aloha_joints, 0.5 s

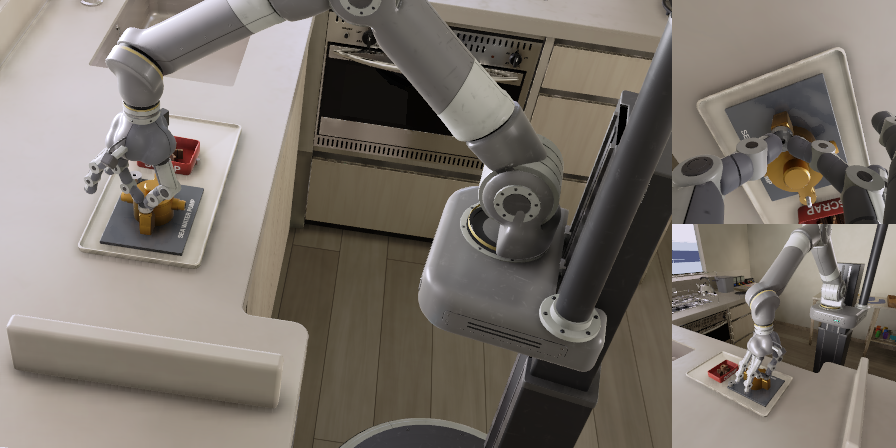R joints -2 41 3 87 -19 61 1, 678 39 94, 0 0 -100, 98 -21 0, 4, tips 0 -14 172, 30 95 176, 0 13 175, -30 101 174. Torso joints 847. Camera 110 1155 1150, 15 -74 -66, -95 -29 11
[-0.028, 0.715, 0.050, 1.511, -0.327, 1.071, 0.013, 0.03, 0.000, -0.014, 0.172, 0.030, 0.095, 0.176, 0.000, 0.013, 0.175, -0.030, 0.101, 0.174, 0.847]

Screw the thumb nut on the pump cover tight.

[-0.107, 0.719, -0.064, 1.521, -0.227, 1.058, 0.446, 0.16, 0.000, -0.024, 0.174, 0.030, 0.095, 0.176, 0.000, 0.024, 0.178, -0.030, 0.101, 0.174, 0.846]
